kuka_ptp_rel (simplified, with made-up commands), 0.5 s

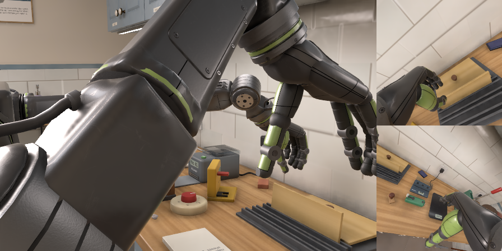R joints 104 84 -64 113 -98 99 -140, 395 -426 292, -1 0 -100, 97 -26 -1, 96, tips 15 -12 123, 21 106 124, 4 106 125, -13 107 122, -28 104 102. L joints 91 -8 -79 35 53 -64 48, 704 -55 154, 10 -4 -99, -99 1 -10, 25, tips 15 -27 124, 21 -67 125, 4 -67 125, -13 -67 121, -28 -69 109. Torso joints 436. Base. Camera 91 -719 406, 44 88 -17, 89 -45 -1

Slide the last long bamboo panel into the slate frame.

R: PTP_REL {A1 0.03, A2 -0.11, A3 0.01, A4 0.05, A5 -0.03, A6 0.09, A7 0.12}
L: PTP_REL {A1 -3.00, A2 -9.87, A3 0.75, A4 -17.68, A5 -0.65, A6 8.12, A7 -5.25}
L: GRIP(24.6)
